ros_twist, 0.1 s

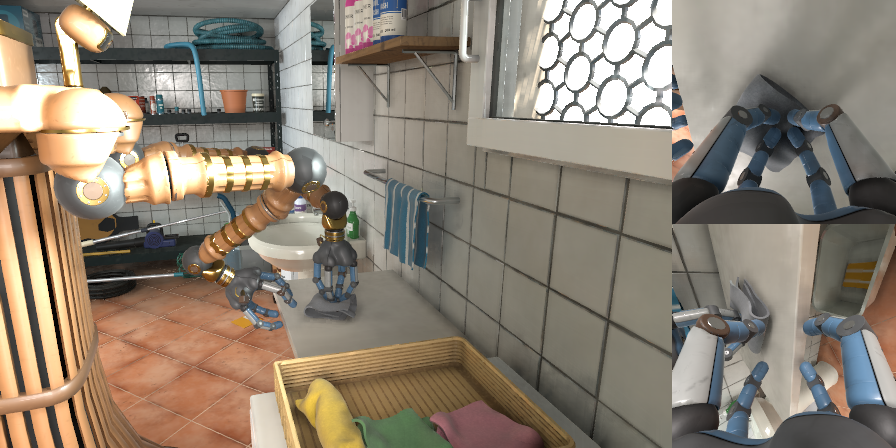R 493 51 20, 80 -4 -60, -39 72 -57, 80, tips 0 -49 179, 50 0 179, 0 50 178, -50 0 179. L 659 56 33, 0 0 -100, 61 79 0, 21, tips 0 21 178, 21 0 179, 0 -20 178, -21 0 179. Base. Camera 253 -1242 611, 29 92 -25, 95 -30 -1

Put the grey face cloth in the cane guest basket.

right_twist: {linear: {x: 0.000, y: 0.000, z: 0.000}, angular: {x: 0.00, y: 0.00, z: 0.00}}
right_gripper: {position: 0.080}
right_thumb: {thumb_x: 0.000, thumb_y: 0.000, thumb_z: 0.000}
right_index: {index_x: 0.000, index_y: 0.000, index_z: 0.000}
right_middle: {middle_x: 0.000, middle_y: 0.000, middle_z: 0.000}
right_ring: {ring_x: 0.000, ring_y: 0.000, ring_z: 0.000}
left_twist: {linear: {x: -0.004, y: -0.008, z: 0.001}, angular: {x: -0.04, y: 0.02, z: -0.57}}
left_gripper: {position: 0.024}
left_thumb: {thumb_x: 0.000, thumb_y: 0.000, thumb_z: 0.000}
left_index: {index_x: 0.000, index_y: 0.000, index_z: 0.000}
left_middle: {middle_x: 0.000, middle_y: 0.000, middle_z: 0.000}
left_ring: {ring_x: 0.000, ring_y: 0.000, ring_z: 0.000}
cmd_vel: {linear: {x: 0.000, y: 0.000}, angular: {z: 0.00}}
